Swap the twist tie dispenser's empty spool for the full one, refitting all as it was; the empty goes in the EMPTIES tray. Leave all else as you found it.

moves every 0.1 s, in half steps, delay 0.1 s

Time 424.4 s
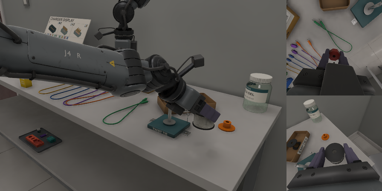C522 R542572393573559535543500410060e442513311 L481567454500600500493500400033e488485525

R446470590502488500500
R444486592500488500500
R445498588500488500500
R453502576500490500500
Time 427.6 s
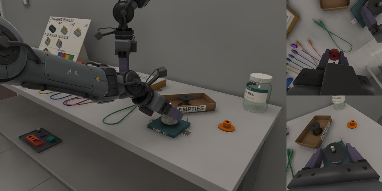C522 R524589423567558545556500417075e441522329 L481567454500600500493500400033e488485525

R493478495
R486456490
R483430484
R489426483500498500500
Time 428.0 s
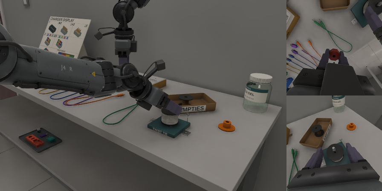C522 R522581422567558545556500417075e439521326 L481567454500600500493500400033e488486525

R506444487500496500500
R535472490500494500494
R562500494502492498500
R582520493502492498500
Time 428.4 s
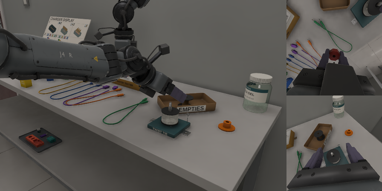C522 R526572419566558548559500419075e441518319 L481567454500600500493500400033e488486525

R592530493502490500500
R596536493502488500494
R594540493500488498494
R590544494500490498494
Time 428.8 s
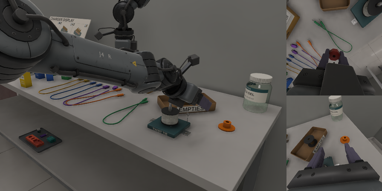C522 R546579418563557554565500424063e453516324 L481567454500600500493500400033e488486525

R586546494502490500494
R570540495502492500494
R548528494500494500494
R526518496498496500494
